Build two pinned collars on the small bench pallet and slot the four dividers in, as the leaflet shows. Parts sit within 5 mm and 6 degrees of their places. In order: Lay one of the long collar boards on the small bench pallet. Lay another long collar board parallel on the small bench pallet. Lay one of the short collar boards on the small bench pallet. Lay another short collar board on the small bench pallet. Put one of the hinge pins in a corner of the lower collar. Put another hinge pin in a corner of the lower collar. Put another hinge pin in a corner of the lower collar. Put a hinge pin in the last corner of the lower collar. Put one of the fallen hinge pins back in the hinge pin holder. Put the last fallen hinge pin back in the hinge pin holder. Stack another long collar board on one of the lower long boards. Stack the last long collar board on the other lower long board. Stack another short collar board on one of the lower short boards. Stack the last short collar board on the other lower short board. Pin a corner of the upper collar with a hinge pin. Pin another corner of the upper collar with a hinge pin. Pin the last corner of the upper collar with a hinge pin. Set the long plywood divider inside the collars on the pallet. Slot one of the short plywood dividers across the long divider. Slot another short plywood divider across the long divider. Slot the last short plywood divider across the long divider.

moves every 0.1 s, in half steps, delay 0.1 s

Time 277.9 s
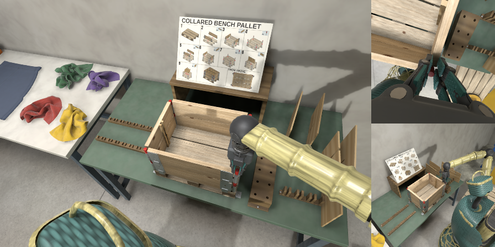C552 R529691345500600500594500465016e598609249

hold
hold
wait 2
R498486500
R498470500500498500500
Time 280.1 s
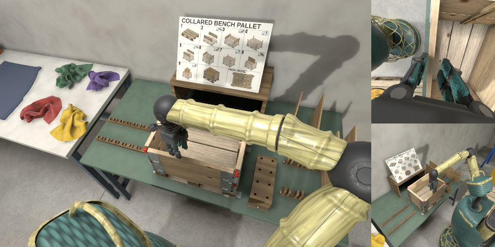C552 R470682362500600500543500590034e570607303

R447504517500484502500
R460504512
R476502507
R489500504
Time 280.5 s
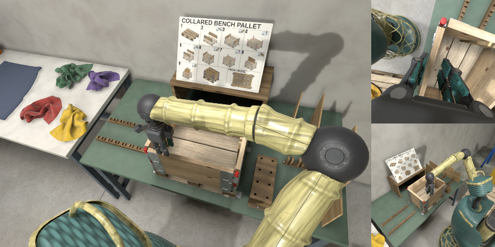C552 R459683365500600500534500594034e563607309

R496500501
hold
hold
R498514500500498500497
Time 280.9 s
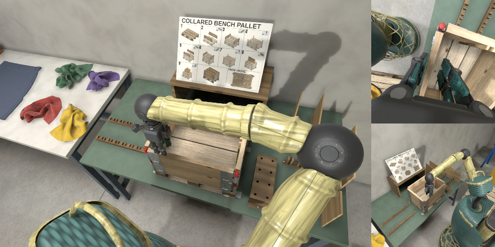C552 R458683366500600500534500594034e563607309

R498528500e501512513
R500544500e502516517
R500554500502500498500e500516516
R500552500
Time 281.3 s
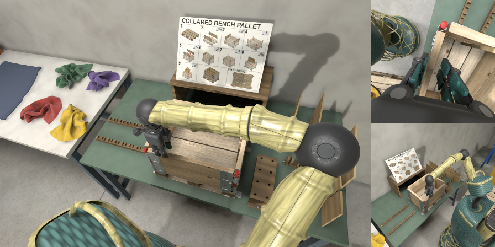C552 R458692366500600500533500594031e563610312

R500542500
R500524500
R500514500
R498506500
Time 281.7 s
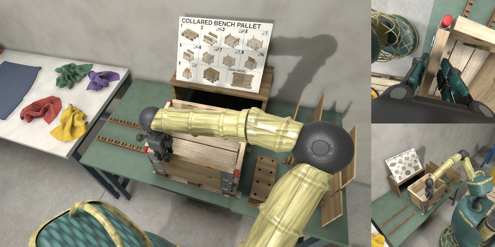C552 R458698366500600501533499594031e563611314

hold
hold
R500500500500500500479
hold
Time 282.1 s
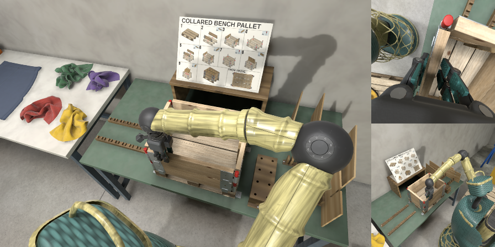C552 R458699366500600501533499594019e562611314

R500500500
hold
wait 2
R500500500500500500514
hold
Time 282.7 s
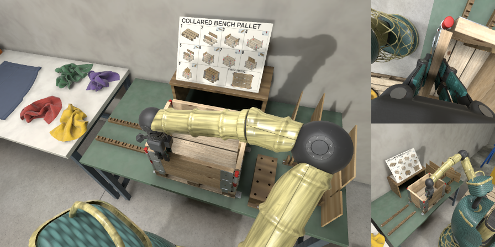C552 R458699366500600501533499594019e562611314

hold
hold
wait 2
R500486500
R500470500e504496493
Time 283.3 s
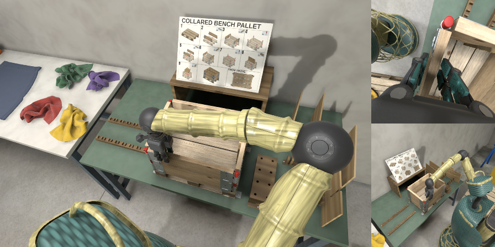C552 R458699366500600501533499594032e563611314

R504448499500502500500e508490483
R513438499500504500538e512484474
R535446498500510500500
R558468497500518500500
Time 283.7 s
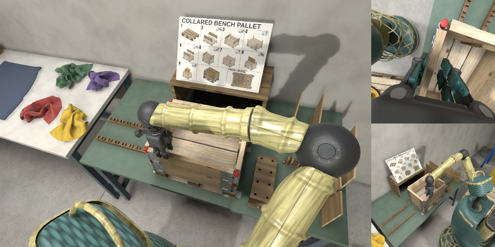C552 R460688366500600501535499594046e566608308

R585488495498524500500e557502445
R602498492498528500500e567510439
R608502494500532500500e569512431
R610502494500532500500e565514429
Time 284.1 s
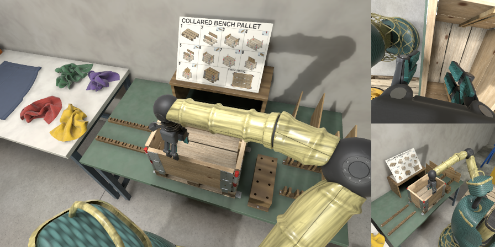C552 R479685365500600500552500585070e579609295

R610502492500532498500e561516430
R610500492498532498500e557518431
R610500492498532500500e555520430
R610502494500532500500e550520431
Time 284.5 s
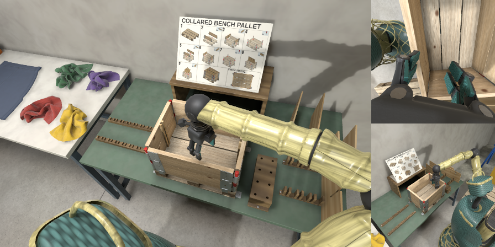C552 R503685363499600500571500570070e592614280

R612502494500532498500e546522432
R610502492498532498500e541524435
R608502494498534498500e539526437
R610500494500534498500e534524440
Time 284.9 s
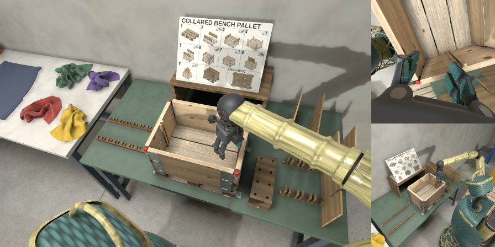C552 R530686361499600500588501548070e602620265

R610500494500532498500e532526442
R610500494500532498500e529526445
R610502496498532498500e525526450
R610502496498532498500e523526454
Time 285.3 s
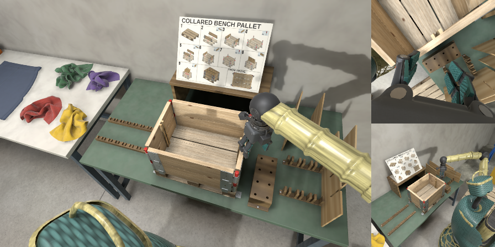C552 R554686360499600500597501526070e609626253

R610502494500532498500e520526455
R610500494500532498500e520524457
R610500494500532498500e516524465
R612502494498532498500e513522468
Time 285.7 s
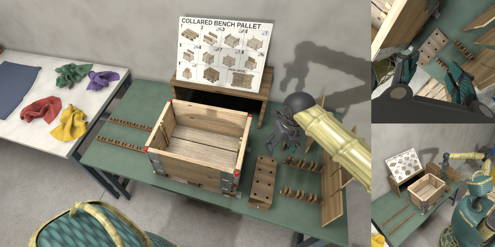C552 R575687359499600500600501505070e614632244

R610502494498532498500e512520472
R610500494501532496500e512520476
R610502496501532496500e509518479
R610502496500530498500e507516485
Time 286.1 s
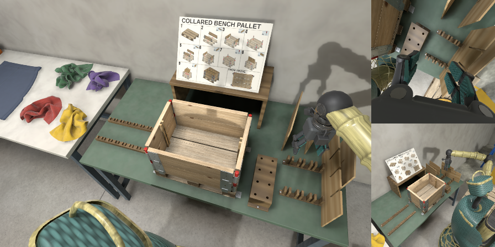C552 R599688357499600500598501481070e616637238

R610500496498524498500e506514491
R610500494498516498500e507514495
R599500496500508498500e507514497
R585500497e504510501
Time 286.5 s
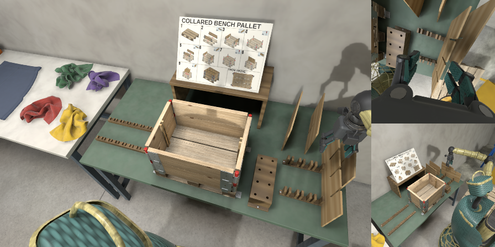C552 R623688356499600500594501466070e618640236

R564500498e501504504
R541498499e501502504
R522496501e501502504
R510496500
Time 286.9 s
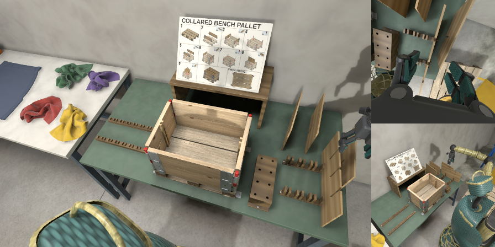C552 R635688355499600500594501466070e619641237

R504498501
hold
hold
R495508503500500500460
